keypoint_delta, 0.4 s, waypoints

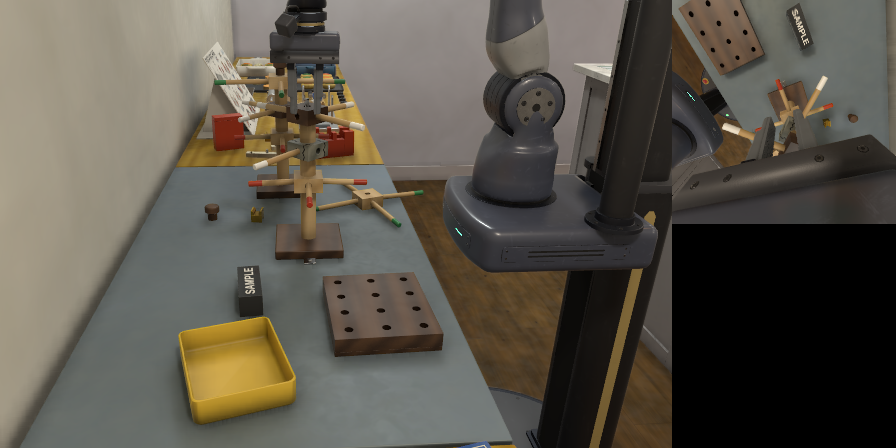R -49 224 997, -1 100 -1, -100 -1 0, 28. Base. Camera 1323, 0 40 91, 100 -1 0

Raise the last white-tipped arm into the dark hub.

R477510503496500486501500515 B500500500
